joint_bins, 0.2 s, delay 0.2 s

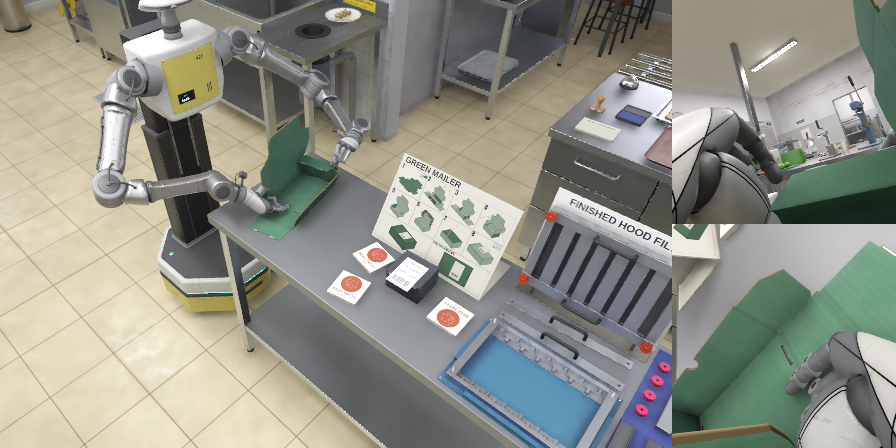R joints 40 50 -65 114 45 -28 132, 588 -21 45, -8 97 -22, 76 -8 -65, 59, tips 10 -1 134, 17 101 136, 7 47 80, -11 43 71. L joints 28 48 -42 74 -20 49 87, 643 192 75, 12 -80 -59, -45 48 -75, 26, tips 15 -20 123, 17 -79 123, 7 -47 80, -11 -44 71. Torso joints 746. Base. Camera 1723 -946 1245, -50 54 -68, 73 68 -1

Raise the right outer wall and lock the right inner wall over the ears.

128 128 128 128 128 128 128 169 128 128 128 128 128 128 128 128 128 128 129 127 126 131 126 136 133 105 148 60 128 128 128 128 128 128 128 128 128 128 128 128 128 128 128 128
